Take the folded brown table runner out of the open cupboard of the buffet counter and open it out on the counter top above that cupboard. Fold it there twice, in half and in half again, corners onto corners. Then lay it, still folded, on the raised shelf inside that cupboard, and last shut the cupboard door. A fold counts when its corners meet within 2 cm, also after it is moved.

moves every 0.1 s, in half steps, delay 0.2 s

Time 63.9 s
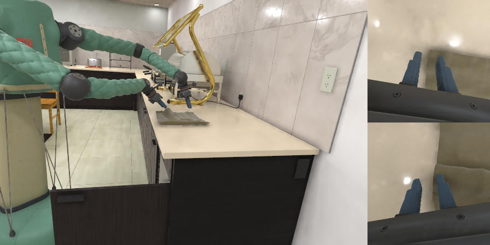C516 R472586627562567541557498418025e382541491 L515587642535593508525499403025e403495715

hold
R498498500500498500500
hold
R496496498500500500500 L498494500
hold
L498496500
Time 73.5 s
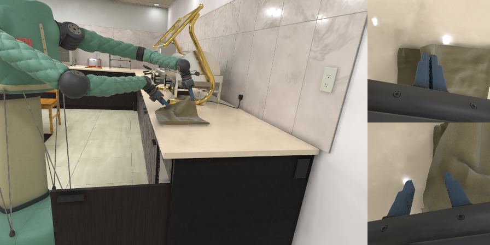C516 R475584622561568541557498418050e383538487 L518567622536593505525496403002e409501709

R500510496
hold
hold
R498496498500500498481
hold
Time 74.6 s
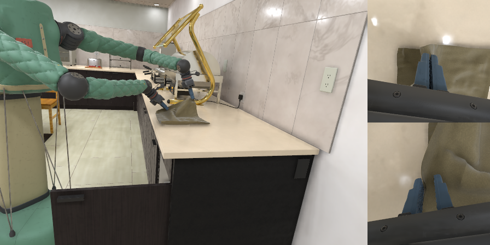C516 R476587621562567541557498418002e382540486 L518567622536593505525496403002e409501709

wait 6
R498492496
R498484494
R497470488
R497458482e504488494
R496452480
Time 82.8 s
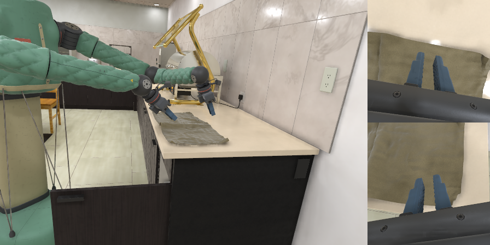C516 R492570502564568537554496416017e356504409 L539570547541590516524506403017e445533639

R472496532502494500500 L459496621496500500500
R471496534502494500500 L459496623
R471498534502494502500 L459496623
R471498534502492502500 L460498625498500502500
R473498534502492500506 L460498625496500502505
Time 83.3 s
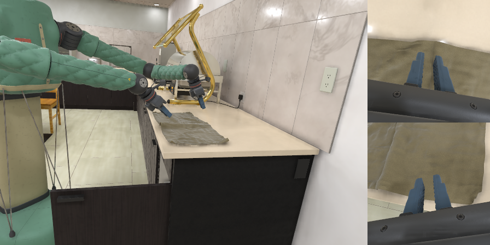C516 R485570511561567542558498418017e355505409 L530570577541590513523504403017e433527672

R473498536502494500500 L459498621
R473496534502496500510 L459502615498500500509
R472498532 L459506618
R472498532500498500503 L457508614498500500504
R472498532 L456512612
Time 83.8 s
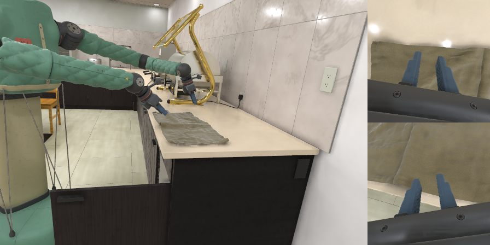C516 R479569520559567545562499421027e356507410 L520572610540591511523502403026e415511701

R474496532 L456514610498500502500
R478496528 L461512595
R482496523 L466508581498500500500
R485498517 L474506556
R489498511 L483502537
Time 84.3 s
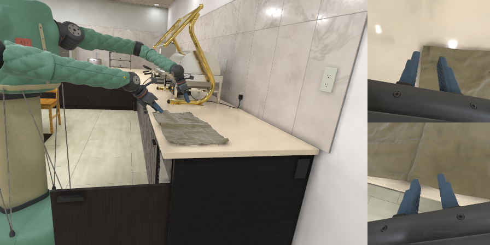C516 R473569529559567546562499422030e356509411 L509576639540591509523500403030e400488717

L491500519
hold
hold
hold
R509506481500506500500 L499500490
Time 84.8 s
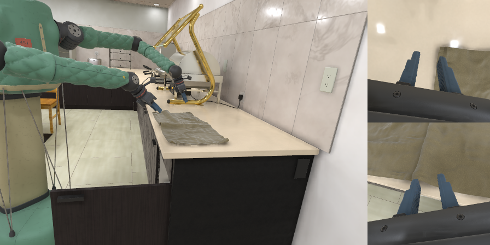C516 R472570530559567546562499422030e357509411 L507577643540591509523500403030e397483719

R525518460500512502500 L502508480
R543534437500518502500 L506518469
R556542421500522502500 L509524461
R560546413500526502500 L509526457
R560544415498526502500 L509526459
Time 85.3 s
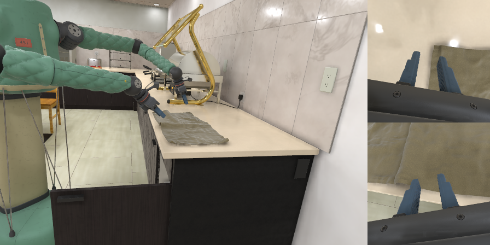C516 R483578515563568537550500413030e356513411 L510582636540591509523500403030e401490716

R548546426498522502500 L506530467
R537544439498516502500 L502532476
R521544458 L499536486
R506538477 L498534494
R497528490 L498526498
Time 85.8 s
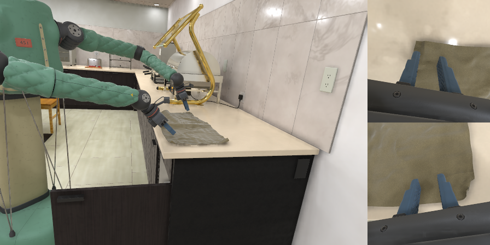C516 R494590499566570527537500407030e356519414 L511590629539591509523500403030e406501712

R496516496 L500516500
R497508490 L506508504
R499504482500502500500 L513500507
R500504476 L519500507
R502502474 L523498506
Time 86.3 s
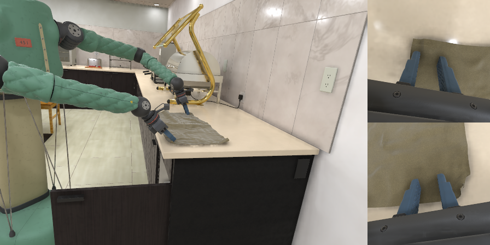C516 R494594496567569527537500407030e355522414 L513595630540591509523500403030e407504711

R502492476 L518490505
R500478480 L508476503
R500452480 L500450502
R498430480 L496428500
R497432482 L494430500
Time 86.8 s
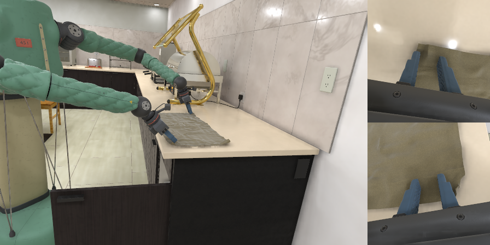C516 R496590490567570526536500407030e354517411 L517591631539591509523500403030e407503710

R499448486 L496448500
R499476492 L500474500
hold
R498500500
hold
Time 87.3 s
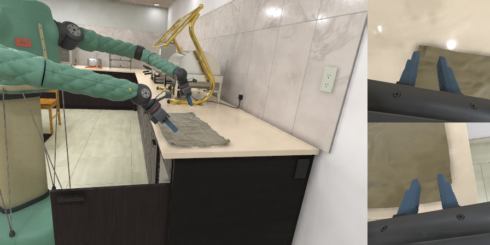C516 R496580487567570526536500407030e353511409 L517580631540591509523500403030e406500712

L496494496
L497494486
R498494498 L504494470
R500494496 L514496447e539556457
R502494494502502500500 L522496424502498500500e552568440
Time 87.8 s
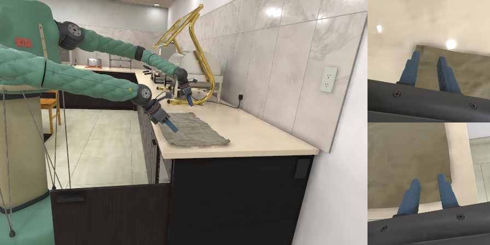C516 R496579487567570526536500407030e353511408 L518580628540591509523500403030e407502710

R501494492 L526494402e560582423
R501492492502502500500 L529492387
R499492492502502500500 L531490383502500498500
R499490492502502500500 L529490385
R499490492502502500500 L529492383502498498500
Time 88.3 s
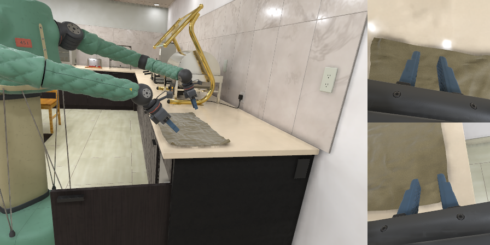C516 R498579485567569526535502406030e353510408 L526579602539591511524501403030e421519692

R500490494 L529492385
R500492494500502500500 L531494381502498500500
R501494492502504500500 L531494387
R501498492 L529496387502500498500
R499502492502502500500 L529498385502500498500
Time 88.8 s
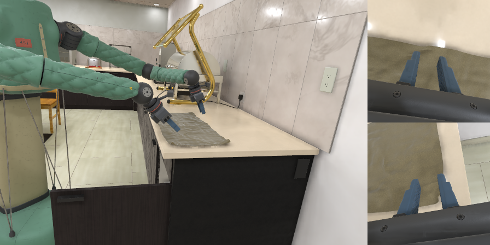C516 R499577483568569526533503406030e353510408 L535579570539591513526503403030e435532664

R499506492 L531504383502500498500
R499508492500502502500 L529508385502498498500
R500510494500504502500 L529508387502498498500
R502510494502504500500 L531508385502500498500
R501512492 L529510385502500498500
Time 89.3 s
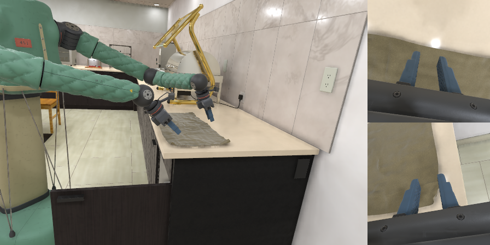C516 R500580481567569525530505405030e353511408 L544581538540591515527505404030e445537631

R499512492502502500500 L529510385
R500512494 L529510387502500498500
R500510494502502500500 L529508387
R500510494 L526508400502498498500
R500508494500502500500 L522506418
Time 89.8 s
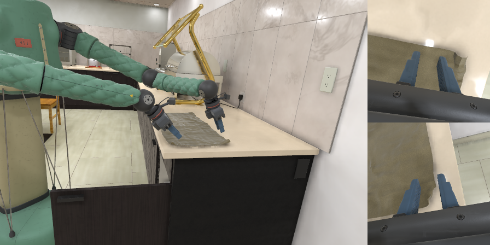C516 R501584479568569525529507404030e353514409 L553585507540590517527506404030e448534595

R498504496500502500500 L514502441
R496502498 L507500465
L501500486
L498496496
hold
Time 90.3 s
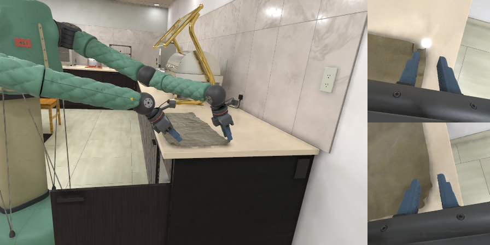C516 R501586478568569525528507404030e353515409 L557587492540590518528507404030e446530575

hold
R490508503500500500503 L498508504500500500503
R485520507 L499520508
R483530509500500502500 L497528510
R485528507500500502496 L497528510500502500497
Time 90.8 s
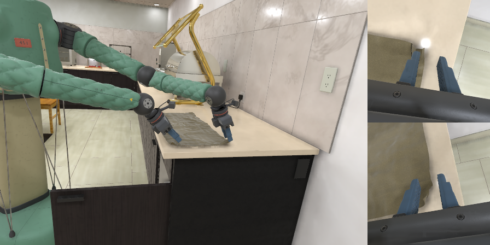C516 R500589478568569525528507404033e352517409 L558590493540590518528507404033e446531575

R488526505 L496526506
R492518503500500500488 L496518502500500500488
R496508502 L494506500
R496504502500500500492 L494502504500500500492
R494504506 L495502508
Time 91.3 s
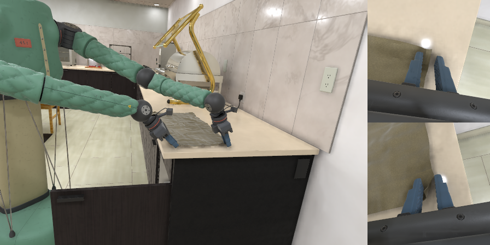C516 R499594479568569524527507404013e352520410 L558595494541590518527507404013e445533575

R493504513500500500495 L497502510500500500495
R493504515 L495502510
R495504510500500502495 L495502510500500500495
R495504510 L495502510
R495504510 L495502508
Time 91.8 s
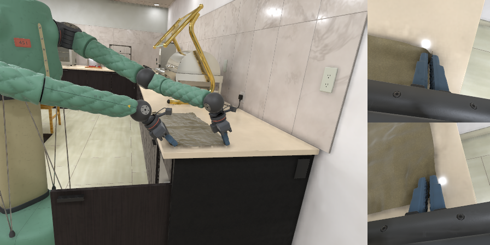C516 R498594481568569524527507404002e352521411 L557595497541589518527507404002e445534578

R495504508 L494502506
R494502506 L494502506
R494496506 L494496506
R493486509 L495486508
R493468513 L495466512
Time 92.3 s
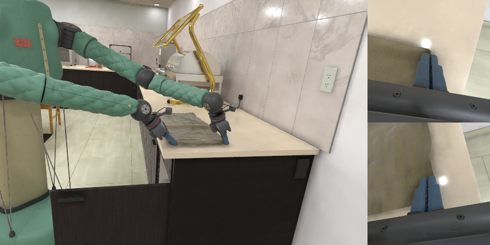C516 R498594483568570524527507404002e352521411 L557595498541590518527507404002e445535580

R491452515 L493450515
R491452515 L491452513
R491464511 L491464511
R494482504 L494480502
L498492500
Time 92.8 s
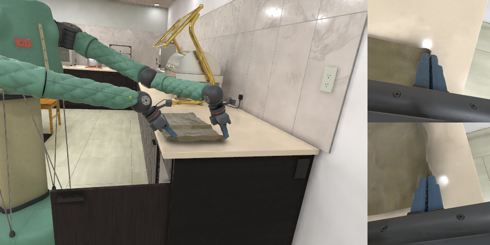C516 R496585486568570524527507404002e353517410 L556586501541590518527507404002e447533587

hold
hold
hold
hold
R494494500
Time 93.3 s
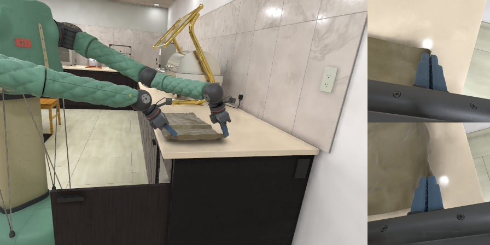C516 R497585486567570524527507404002e353516410 L556586501541590518527507404002e447533587

R496494502
hold
R496498500
hold
hold
hold
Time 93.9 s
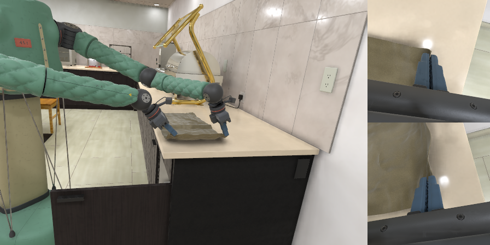C516 R497585486567570524527507404002e353516409 L556586501541590518527507404002e447533587

R493486511 L493484511e501488486
R490472523500498498500 L490470523498500498500
R485450541500496498500 L487448541494500496500
R480436556500496498500 L480434556494500494500
R477432568500496500500 L477428568494500494500
R474434574500496500500 L476432574494500494500
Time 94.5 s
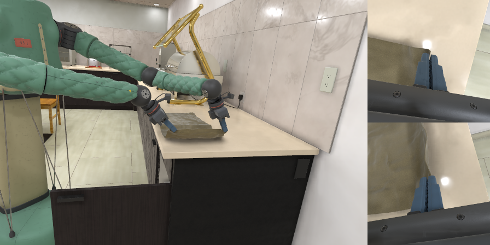C516 R495577492568569526529507405002e354513409 L554578508543589515527504404002e449532601

R474440580500496498500 L474440580494500496500
R473450586500496498500 L473448586496498496500
R471462589500496500500 L471458591496498496500
R469466591500496500500 L471464594496500498500
R469472595 L469472597496500498500
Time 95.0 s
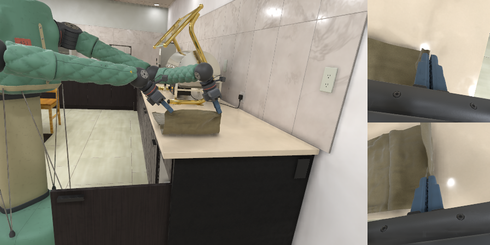C516 R488562514568568527532506406002e359508414 L548563530547587511527497404002e448531629

R469478595500498498500 L469476597496500498500
R469482597500496498500 L469482599496500498500
R469484597e534520554 L469482599
R467490597502498500500e535524558 L467488599498500496500
R467496599502496498500 L468496601496500496500
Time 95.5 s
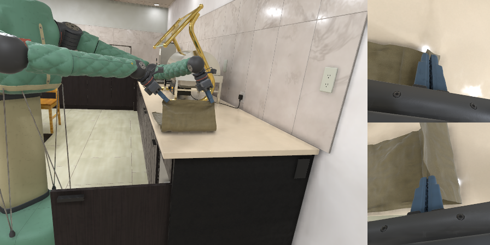C516 R480556543567568529535506406002e368509425 L539556559549587507527493404002e440528658

R467504599 L468504601496500498500
R467510597 L469508599496498498500
R469512595500498500500 L469510597496498496500
R469514593500496498500 L469514595
R469522593 L469522595498500498500
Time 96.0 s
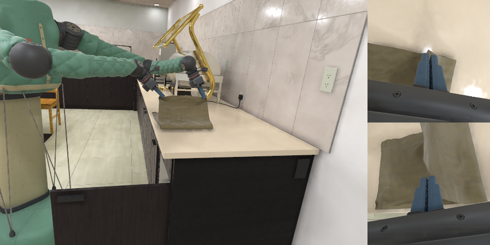C516 R473558568567567531537506407002e376514441 L532558584552586505527489405002e426521685

R471532591500498498500 L471532591496500498500
R472544582 L472542584496500496500
R474554578500496500500e512550571 L474552580
R474556576 L474558578498500498500
R477550566 L477550568496500498500
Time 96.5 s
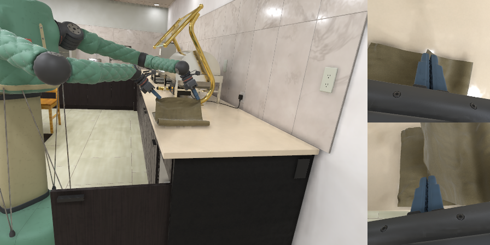C516 R465569594567567533539506408002e381524459 L524569611554584502527485405002e412508705

R482536550500498498500 L482536554
R487524533 L487522535498500498500
R491510515 L491508515
hold
hold
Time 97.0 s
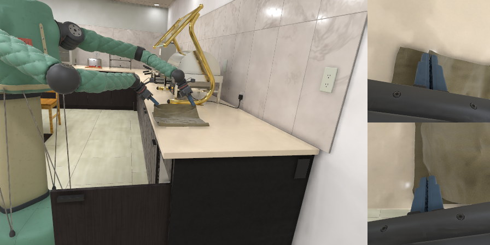C516 R462579606567566533540505409002e382531469 L521579624555583500527483405002e405499712

L498496500
hold
L496496500
R498496498
hold
